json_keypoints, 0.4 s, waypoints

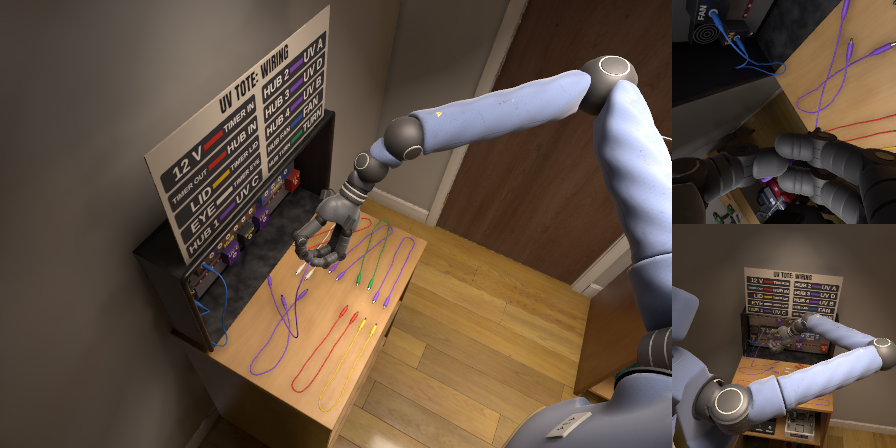R 715 -24 276, -3 69 -72, -38 -68 -63, 0, tips 0 -8 159, 15 2 158, -15 6 159. Base. Camera 311 341 1132, 41 -45 -79, -68 -73 7
{"arm": {"points": [718.2, -107.2, 362.5, 718.6, -17.7, 282.0, 711.1, -31.2, 269.4], "thumb": [0.0, -7.9, 158.6], "index": [15.2, 2.1, 158.0], "middle": [-15.2, 6.1, 158.8]}, "base": [0.0, 0.0, 0.000]}

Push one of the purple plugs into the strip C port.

{"arm": {"points": [711.4, -119.2, 384.7, 713.0, -1.4, 359.4, 710.4, -7.2, 340.4], "thumb": [0.0, 1.8, 151.6], "index": [15.2, -3.1, 155.4], "middle": [-15.2, -0.8, 155.1]}, "base": [0.1, -0.1, 0.000]}
